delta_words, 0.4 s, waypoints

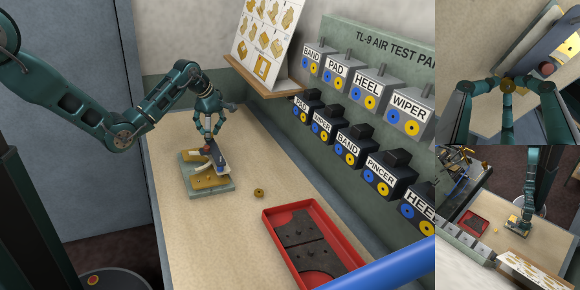R -24 529 832, 0 100 0, -88 0 -48, 29, tips 0 -23 152, 20 11 152, -19 11 153. Base. Camera 655, 1 57 82, 100 -1 0

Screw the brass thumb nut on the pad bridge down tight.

R right 0 cw 1 close 20t500533482i464479472m536479472 B500500500
